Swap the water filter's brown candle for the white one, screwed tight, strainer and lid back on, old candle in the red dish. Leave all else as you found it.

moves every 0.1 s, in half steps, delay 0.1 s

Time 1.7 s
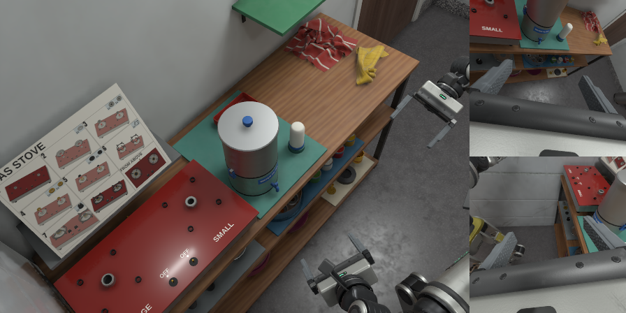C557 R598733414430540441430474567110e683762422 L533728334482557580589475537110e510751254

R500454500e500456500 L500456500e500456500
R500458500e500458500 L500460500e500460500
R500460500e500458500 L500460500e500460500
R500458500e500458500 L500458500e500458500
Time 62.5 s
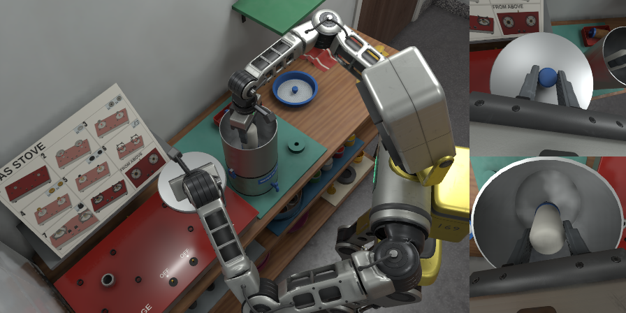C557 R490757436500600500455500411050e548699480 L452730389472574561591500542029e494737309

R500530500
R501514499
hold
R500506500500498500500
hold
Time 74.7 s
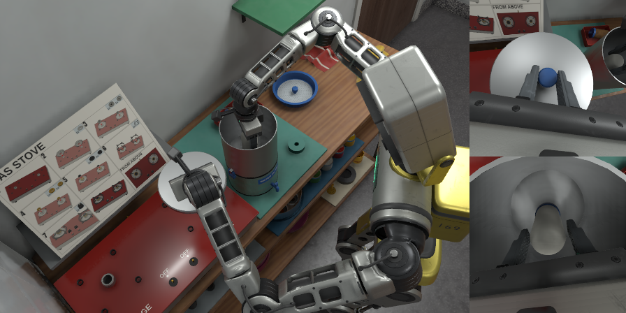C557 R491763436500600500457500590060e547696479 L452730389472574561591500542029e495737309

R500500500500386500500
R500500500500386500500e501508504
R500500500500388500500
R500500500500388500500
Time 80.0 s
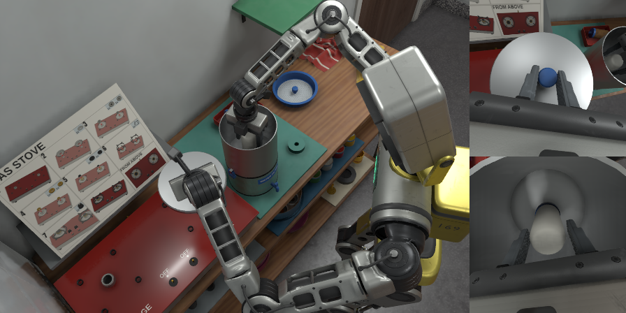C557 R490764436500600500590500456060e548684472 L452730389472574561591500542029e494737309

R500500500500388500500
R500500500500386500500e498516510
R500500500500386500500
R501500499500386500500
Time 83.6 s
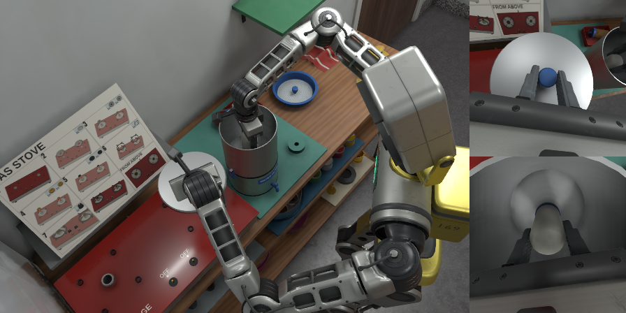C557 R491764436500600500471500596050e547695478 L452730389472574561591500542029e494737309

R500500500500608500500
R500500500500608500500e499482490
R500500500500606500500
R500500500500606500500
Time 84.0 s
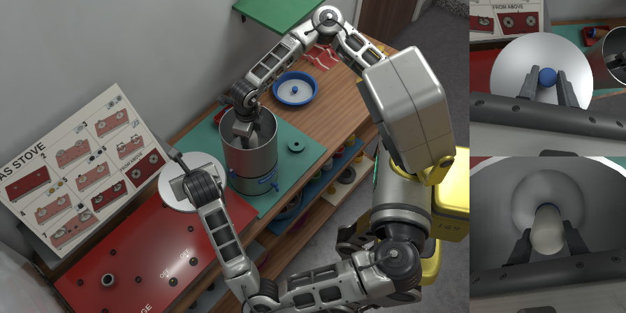C557 R491764436500600500547500588050e548693477 L452730389472574561591500542029e494737309

R500500500500608500500
R500500500500608500500e501478486
R500500500500608500500
R500500500500608500500
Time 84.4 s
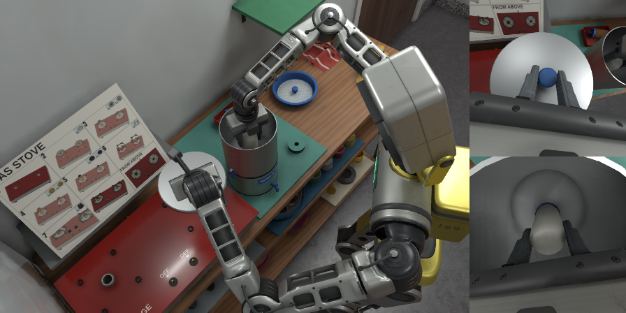C557 R491764436500600500596500529050e548689475 L452730389472574561591500542029e494737309

R500500500500602500500
R500500500500578500500
R500500500500550500500
R500500500500534500500
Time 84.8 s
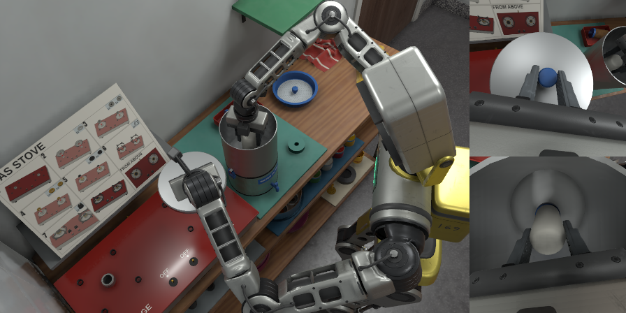C557 R491764436500600500592500461050e548685473 L452730389472574561591500542029e494737309

R500500500500526500500
R499500501500516500500
R499500501500508500500
hold
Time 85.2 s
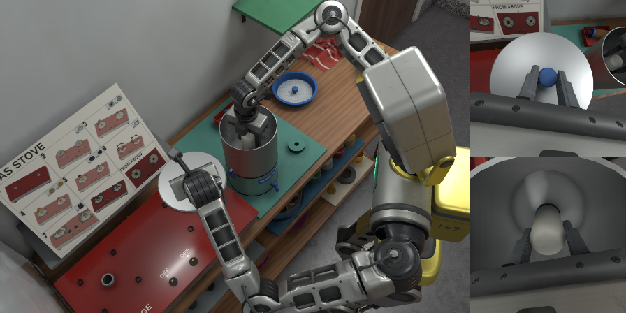C557 R491764436500600500584500446049e548684472 L452730389472574561591500542029e494737309

hold
R499500501500504500515
hold
hold
hold
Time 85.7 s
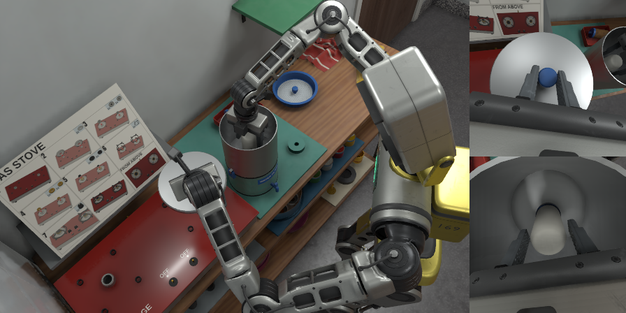C557 R491764436500600500584500445064e548684472 L452730389472574561591500542029e494737309

R501488499500498500500
R501468499500490500500
R501442501500482500500
R501416504503474500500
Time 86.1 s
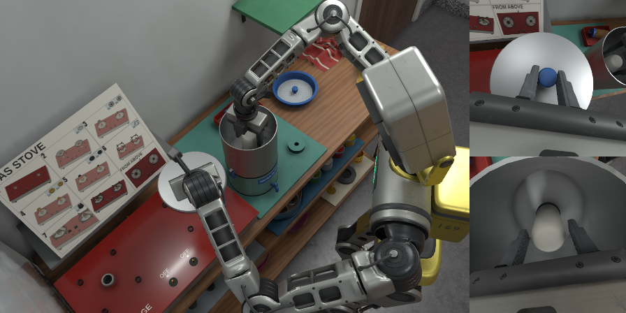C557 R491761436500600500585500447064e549683472 L452730389472574561591500542029e494737309

R509404516508472503497
R521404535517478506500
R533422556524484508500e558456509
R542448575529486508500
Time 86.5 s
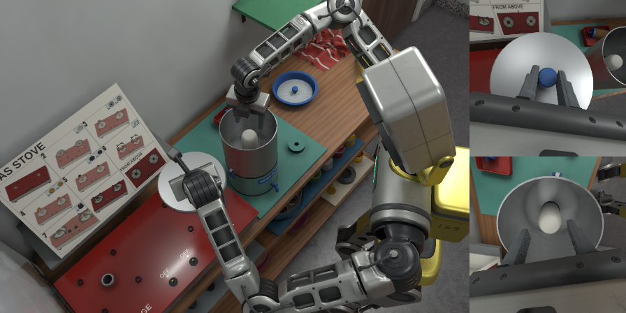C557 R493742440497600506593505463061e556677473 L452730389472574561591500542029e494737309

R546482585529484508500e562496541
R545518589524482505500e554530559
R543544588521480502497e547558568
R541556585520480501500e546570567
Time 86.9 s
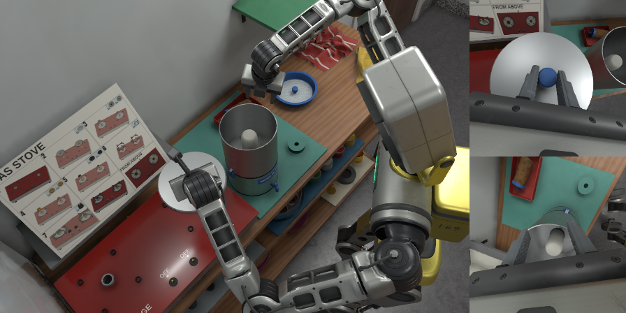C557 R502737457489596524596517477061e569675481 L452730389472574561591500542029e494737309

R538560582518480499500e546570558
R538564579517482498500e548572551
R537566578514482498500e551578546
R535568576514482498500e554578537
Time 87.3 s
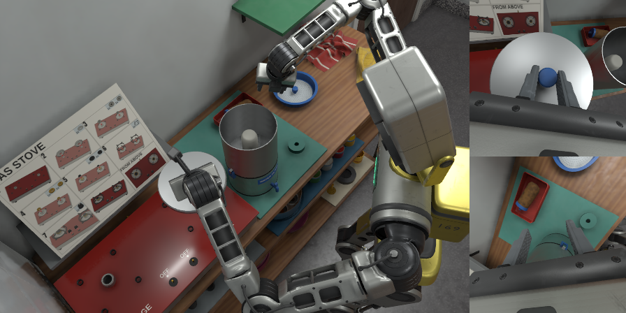C557 R510750475485592535598519493058e579690494 L452730389472574561591500542029e494737309

R534570575516482496500e555576530
R534570572516482496500e556570522
R534570572514482495500e557562515
R534570575514482495500e556556508
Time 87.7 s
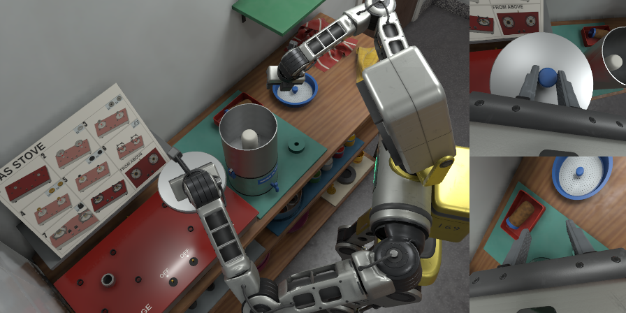C557 R517765491482589542598516509058e591707501 L452730389472574561591500542029e494737309

R534570575514484495500e559550505
R534570575516484496500
R535570574516482496497
R534570572514482495500
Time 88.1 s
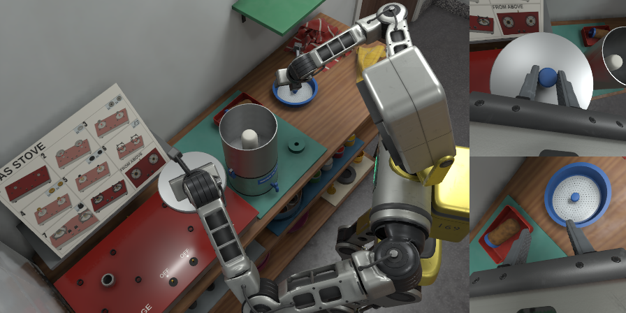C557 R524780507479585549597511522058e603717502 L452730389472574561591500542029e494737309

R534570572514484495500
R533568571514486495500
R529558561513486493500
R522544545509490495500
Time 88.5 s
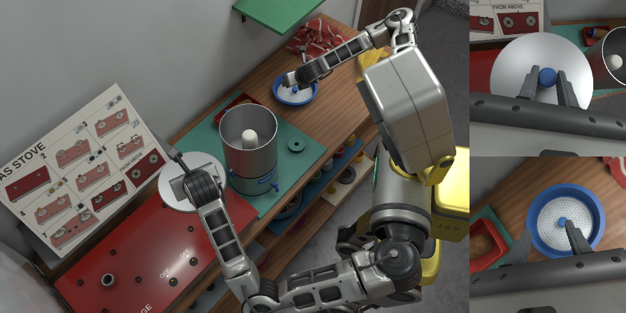C557 R532795522476580555594504535055e610721501 L452730389472574561591500542029e494737309

R512526527506494497500
R505510512
hold
hold
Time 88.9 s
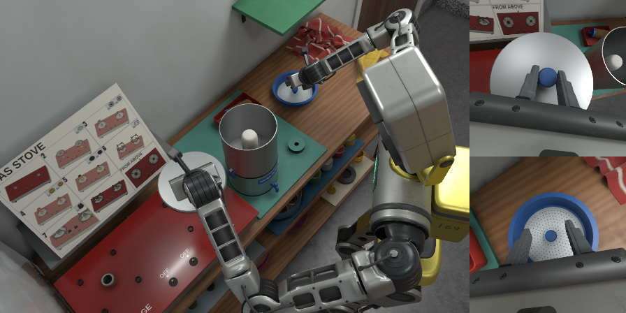C557 R535801529475578558592500540055e610722501 L452730389472574561591500542029e494737309

hold
R500514500500500500494
R499528501500500500490
R500542500
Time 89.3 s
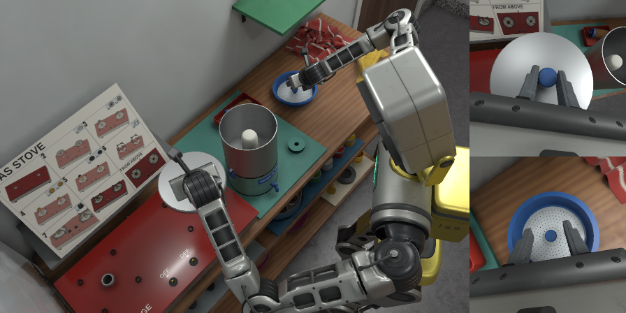C557 R535803529475578558592500540045e610722501 L452730389472574561591500542029e494737309

R500548500e472510502
R503544500e476512501
R500532500e484510501
R500518500
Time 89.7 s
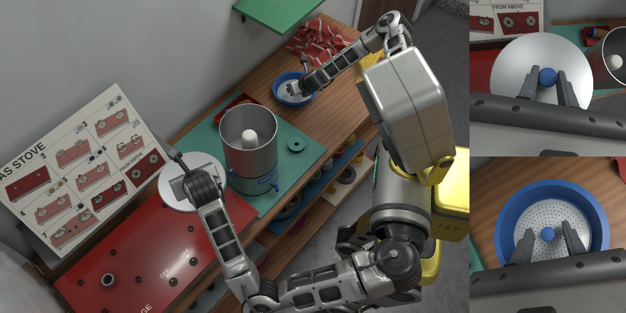C557 R535812529475578558592500540045e604723502 L452730389472574561591500542029e494737309

hold
hold
R501498499500500500460
R501500499500500500460
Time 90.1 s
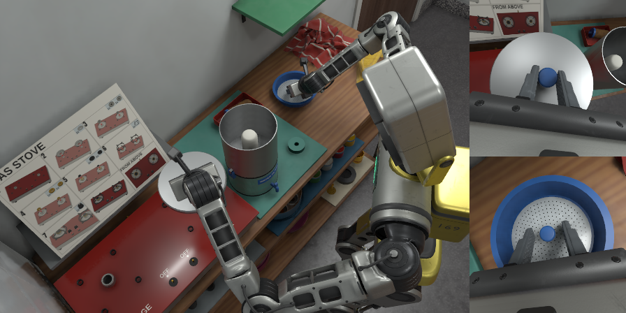C557 R535814529475578558592500540045e603724502 L452730389472574561591500542029e494737309

R500500500500500500460
R500500500500500500490
R500500500500500500490
R500500500500500500490
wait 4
R500478500
R499452496
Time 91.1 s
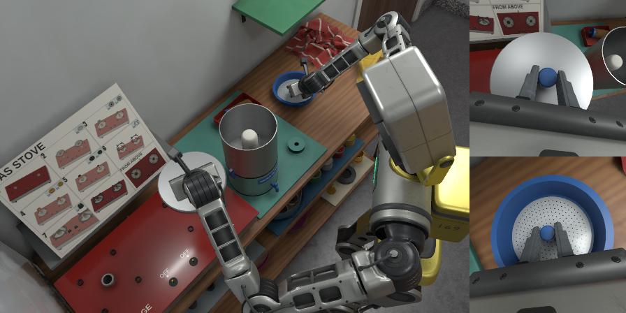C557 R535814529475578558592500540023e603724502 L452730389472574561591500542029e494737309

R494426481500496500500
R486412464499490501500
R481404450499488501500
R480406443500486500500
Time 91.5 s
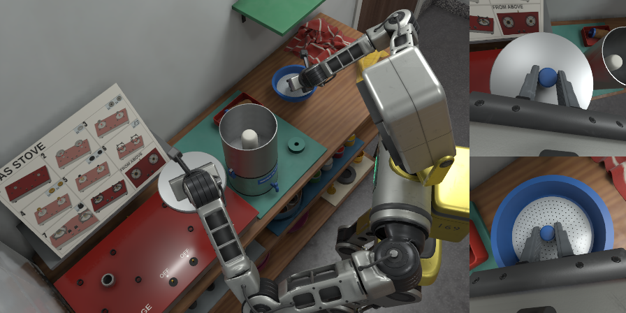C557 R533800525473578556590500543023e611722501 L452730389472574561591500542029e494737309

R478408441500486500500
R478408441499486501500
R478408441499484501500
R478410441500484503500
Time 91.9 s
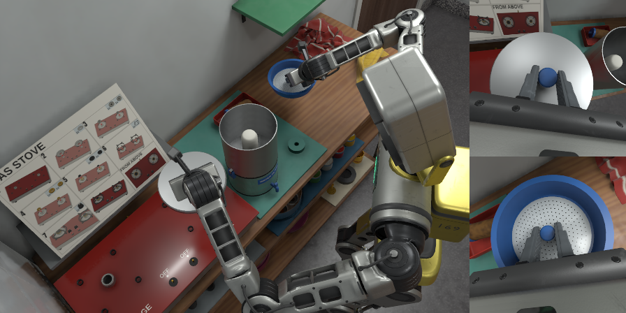C557 R529780512467578553585501552023e616721500 L452730389472574561591500542029e494737309

R475410438501486501500
R474412434500486500500
R471416431500484500500
R470420430501482501500
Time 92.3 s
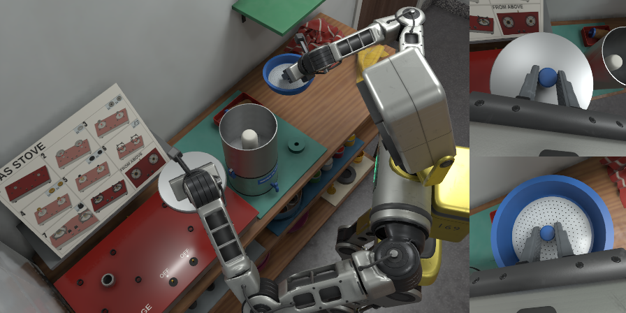C557 R524760499460578549579502561023e612719501 L452730389472574561591500542029e494737309

R466424425501482501500e439466505
R460430422500482500500
R455440416500482500500
R452452410500480500500
